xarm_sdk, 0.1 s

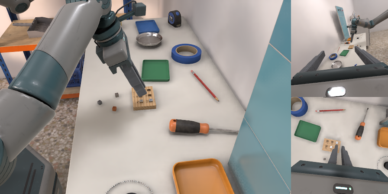R 702 -116 79, 37 5 -93, 1 -100 -4, 15. L 599 418 262, 45 -88 -14, -89 -43 -18, 128. Camera 660 -626 473, 8 76 -64, 99 -12 -2
right.set_servo_cartesian([702.0, -115.9, 78.7, -177.2, -21.7, -0.2])
right.set_gripper_position(101)
left.set_servo_cartesian([599.1, 418.4, 261.7, -128.2, -76.8, -115.4])
left.set_gripper_position(850)

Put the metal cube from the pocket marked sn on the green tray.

right.set_servo_cartesian([708.0, -97.5, 59.9, -179.8, -19.5, -1.3])
left.set_servo_cartesian([598.8, 417.9, 262.0, -127.9, -76.7, -115.7])
